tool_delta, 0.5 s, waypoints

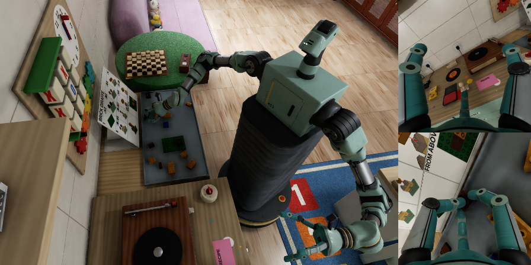R -278 1097 935, -79 62 -2, 62 79 1, 16, tips 0 -6 138, 20 4 144, -21 4 144. L 314 790 168, -100 7 -5, -5 -3 100, 142, tips 0 82 147, 71 -41 147, -71 -41 147. Base. Camera 1138, 3 80 60, 100 -3 0

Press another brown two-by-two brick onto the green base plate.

R459485451500496497485t500506497i466492479m534493480 L500500500500500500500 B500500500
